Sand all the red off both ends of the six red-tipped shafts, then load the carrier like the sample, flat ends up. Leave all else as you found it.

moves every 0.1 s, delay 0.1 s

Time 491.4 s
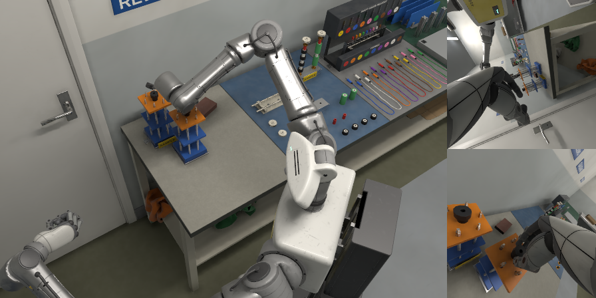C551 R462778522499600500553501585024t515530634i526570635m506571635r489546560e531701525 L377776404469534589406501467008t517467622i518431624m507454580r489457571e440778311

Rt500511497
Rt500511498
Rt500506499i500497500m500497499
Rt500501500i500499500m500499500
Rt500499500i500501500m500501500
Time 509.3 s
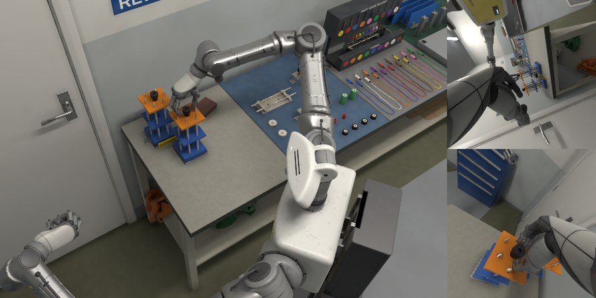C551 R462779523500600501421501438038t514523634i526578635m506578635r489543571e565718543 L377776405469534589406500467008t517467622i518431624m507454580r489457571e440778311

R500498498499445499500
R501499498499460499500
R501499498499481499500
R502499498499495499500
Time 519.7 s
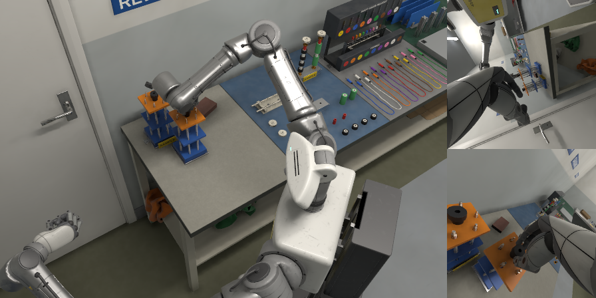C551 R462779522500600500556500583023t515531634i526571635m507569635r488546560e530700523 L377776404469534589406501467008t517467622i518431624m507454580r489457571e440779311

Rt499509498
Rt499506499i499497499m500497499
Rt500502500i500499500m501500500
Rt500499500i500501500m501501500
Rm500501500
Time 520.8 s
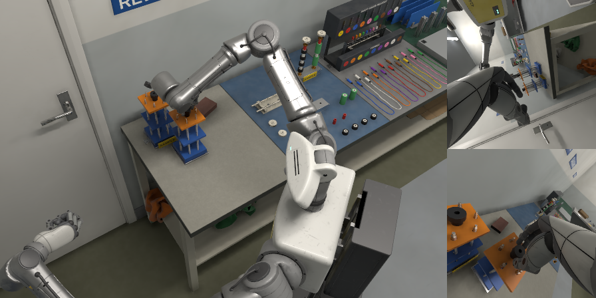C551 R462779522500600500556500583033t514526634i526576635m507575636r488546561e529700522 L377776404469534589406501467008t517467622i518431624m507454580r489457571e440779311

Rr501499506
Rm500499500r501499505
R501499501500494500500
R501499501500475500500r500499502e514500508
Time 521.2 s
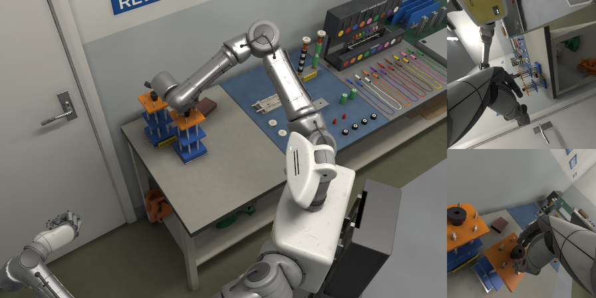C551 R462779522500600500556500583038t514524634i526578635m507579636r489544570e529700523 L377776404469534589406501467008t517467622i518431624m507454580r489457571e440779311

R502499501500456501500
R503499500499446501500
R503499500499445501500e544512524
R502500500500444500500
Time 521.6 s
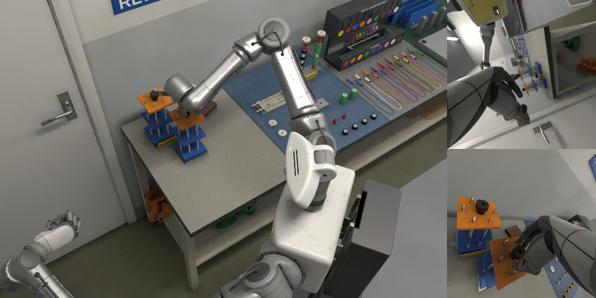C551 R462778522500600500509500600038t514524634i526578635m507579636r489543571e540701529 L377776404469534589406501467008t517467622i518431624m507454580r489457571e440778311

R501500500500445501500
R501499500500445501500e550521520
R502499500499445501500
R502499500499444501500
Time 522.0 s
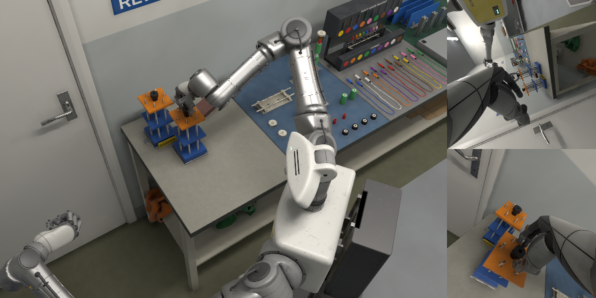C551 R462779522501600500429501571038t514524634i526578635m507579636r489543571e564710539 L377776405469534589406501467008t517467622i518431624m507454580r489457571e440778311

R501499500499446501500
R501498501499449502500e519506502
R500498500499452501500
R500498500499454501500
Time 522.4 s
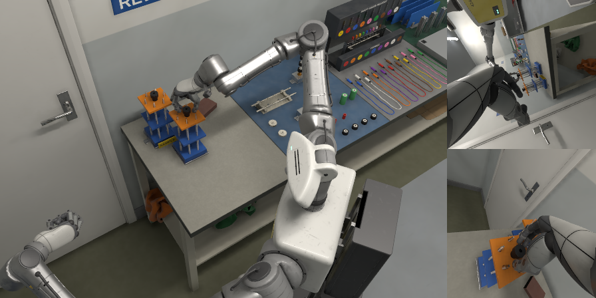C551 R462779522501600500400501504038t514524634i526578635m507579636r489543571e573713541 L377776405469534589406500467008t517467622i518431624m507454580r489457571e440779311

R500498500499455501500e486510505
R500498500499453501500e477516507
R501499499499449500500
R500499498499445500500
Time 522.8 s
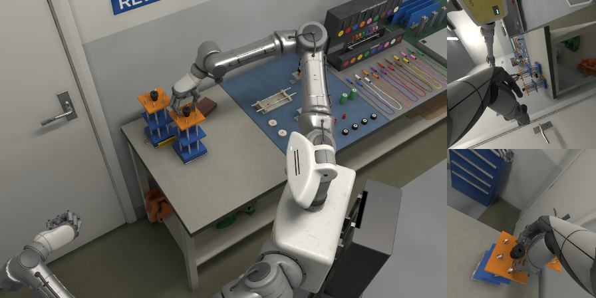C551 R462779523500600501413501450038t514524634i526578635m507579636r489543571e570716542 L377776405469534589406500467008t517467622i518431624m507454580r489457571e440778311

R500498498499445500500
R500498498499454499500
R501499498499474499500
hold
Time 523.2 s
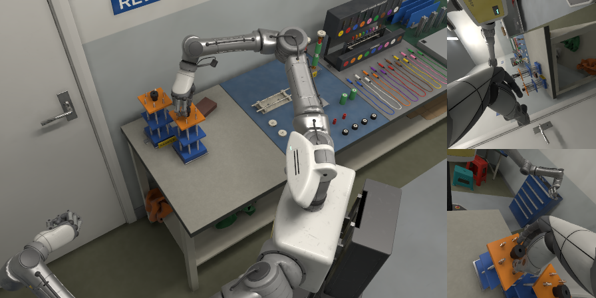C551 R462779522499600500468500405038t514524634i526578635m507579636r489543571e554722543 L377776405469534589406500467008t517467622i518431624m507454580r489457571e440779311

hold
hold
hold
hold
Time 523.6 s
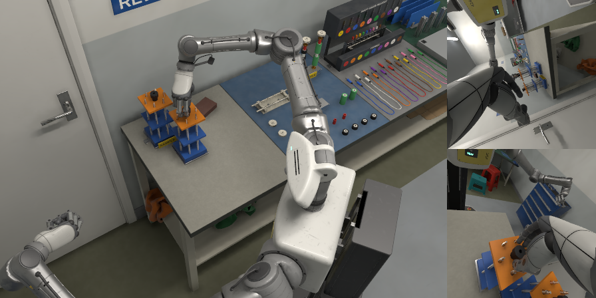C551 R462778522500600500475500403038t514524634i526578635m507579636r489543571e551722543 L377776405469534589406500467008t517467622i518431624m507454580r489457571e440779311

R500499500
hold
hold
hold
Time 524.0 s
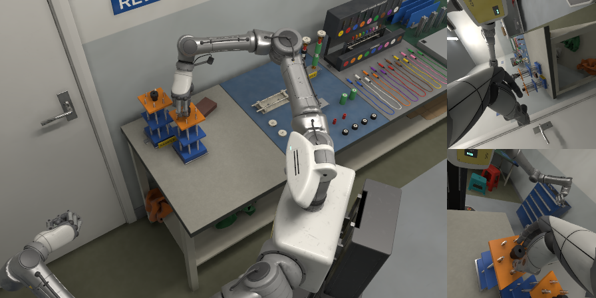C551 R462779522500600500475500403038t514524634i526578635m507579636r489543571e551722543 L377776405469534589406500467008t517467622i518431624m507454580r489457571e440779311

L512502510501501500500
L523506522502502501500
L532509533503503501500
L536509537503503501500e503517506
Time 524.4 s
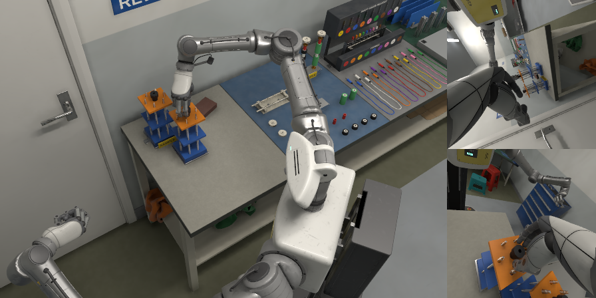C551 R462779522500600500475500403038t514524634i526578635m507579636r489543571e551722543 L383778411470533590405500468008t517467622i518431624m507454580r489457571e440781311

L539510539503504501500e503517508
L539510538503504501500e502517511
L539510539504504501500e502519514
L539510539504504501500e502518516
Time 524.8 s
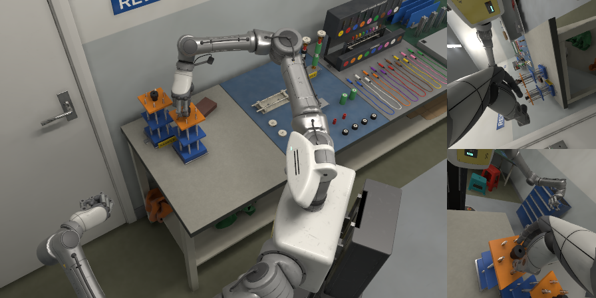C551 R462779522500600500475500403038t514524634i526578635m507579636r489543571e551722543 L398782427474529592404500473008t517467622i518431624m507454580r489457571e442788313

L539510539504504501500e501517518
L538511538503503501500
L539511538503503501500
L539510538504504501500
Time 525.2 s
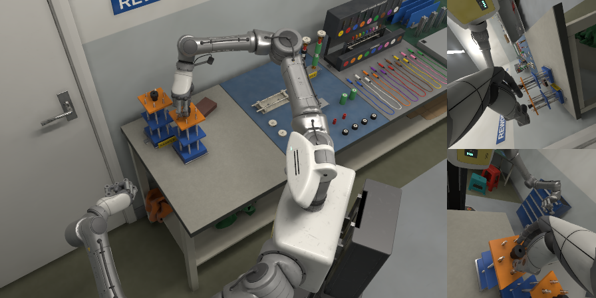C551 R462779522500600500475500403038t514524634i526578635m507579636r489543571e551723543 L413787444478524595403500478008t517467622i518431624m507454580r489457571e442795319

L538510538504504501500e502515526
L538510538503504500500e502513527
L539510538503503500500e502512528
L539511538503503501500e504514530
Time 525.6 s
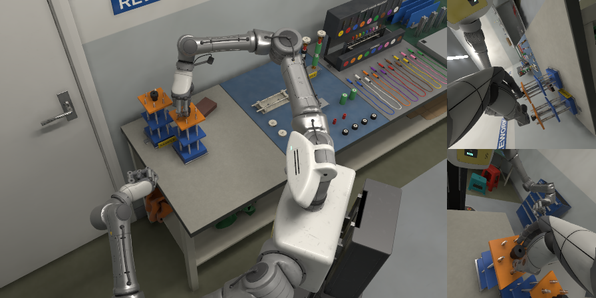C551 R462779522500600500475500403038t514524634i526578635m507579636r489543571e551722543 L429791460483520597401500483008t517467622i518431624m507454580r489457571e443801329

L538510538504503501500e505514532
L538510538504504501500e506513534
L538510538504504500500e507512534
L538510538503503500500
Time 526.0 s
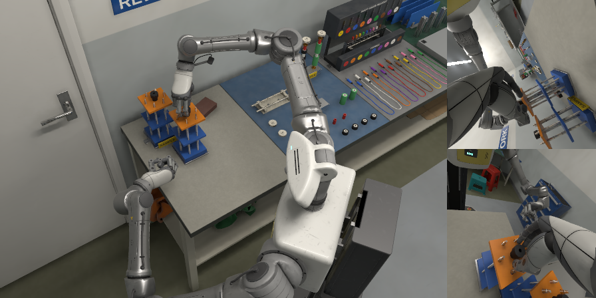C551 R462779523500600500475500403038t514524634i526578635m507579636r489543571e551722543 L445795477488514598401500488008t517467622i518431624m507454580r489457571e445807342

L538511538503503500500
L537510538503503501500
L530509540503503501500
L520507542
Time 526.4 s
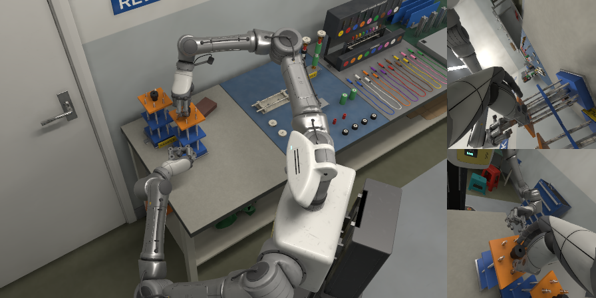C551 R462779523500600500475500403038t514524634i526578635m507579636r489543571e551722543 L461800496493510599400500493008t517467622i518431624m507454580r489457571e450812361

L510505536e508497537
L503503528500500500500e505494529
L499501521e504494523
L499500517e504496520
